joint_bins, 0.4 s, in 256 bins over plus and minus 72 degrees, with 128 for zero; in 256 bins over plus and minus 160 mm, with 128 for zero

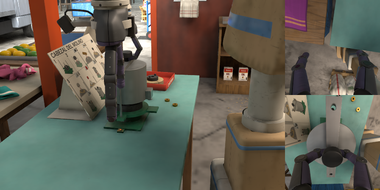R joints 111 27 -126 91 -63 20 -16, 424 -265 232, -4 1 -100, -98 19 4, 10, tips 0 -15 130, 0 12 131. L joints 121 44 -114 102 -83 21 -126, 392 338 328, 0 0 -100, 0 -100 0, 126, tips 0 75 146, 0 -74 147. Torso joints 602. Base. Camera 327 846 522, 4 -93 -36, -100 -3 -3

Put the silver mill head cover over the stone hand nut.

124 129 132 126 125 125 126 0 128 128 128 128 128 128 128 128 128 128 128 128 128 255 128 128 128 128 128 128 128 128 128 128
